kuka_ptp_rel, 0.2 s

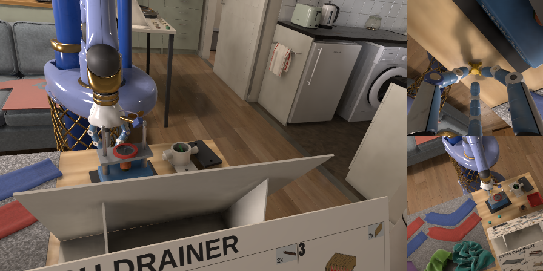R joints 20 24 -2 131 2 27 66, 365 -120 826, -4 2 -100, 1 -100 -2, 27, tips 0 -22 147, 19 11 147, -18 11 146. Torso joints 504. Base. Camera 980 -381 1285, -61 61 -52, 65 75 12

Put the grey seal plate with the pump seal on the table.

PTP_REL {A1 -0.86, A2 -4.81, A3 -0.64, A4 -0.99, A5 -0.19, A6 5.68, A7 0.93}
GRIP(39.3)
SET_thumb({thumb_x 0.0, thumb_y -8.2, thumb_z 0.0})
SET_index({index_x 7.9, index_y 3.9, index_z 0.0})
SET_middle({middle_x -8.6, middle_y 4.3, middle_z -0.1})
